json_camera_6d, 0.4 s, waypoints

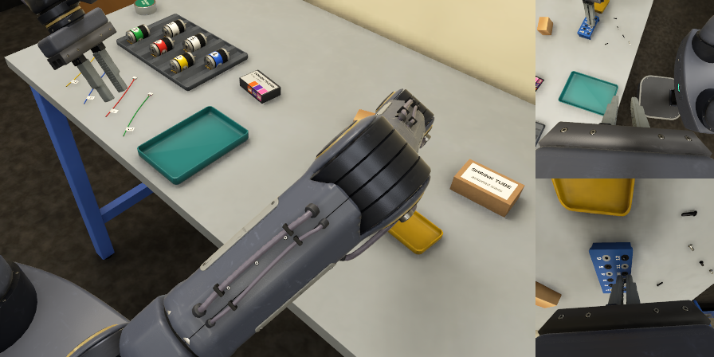R 132 5 981, -33 43 84, -65 55 -53, 5. L -261 -150 885, 47 79 40, -53 61 -59, 22. Camera 740, -1 -70 -71
{"right": {"position": [0.132, 0.005, 0.981], "rotation": [0.688, 0.719, -0.099, -0.648, 0.547, -0.530], "gripper": 0.005}, "left": {"position": [-0.261, -0.150, 0.885], "rotation": [0.711, -0.063, -0.700, -0.526, 0.613, -0.589], "gripper": 0.022}}

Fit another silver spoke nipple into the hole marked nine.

{"right": {"position": [0.132, 0.005, 0.981], "rotation": [0.688, 0.719, -0.099, -0.648, 0.548, -0.528], "gripper": 0.022}, "left": {"position": [-0.261, -0.150, 0.885], "rotation": [0.711, -0.063, -0.700, -0.526, 0.613, -0.589], "gripper": 0.022}}
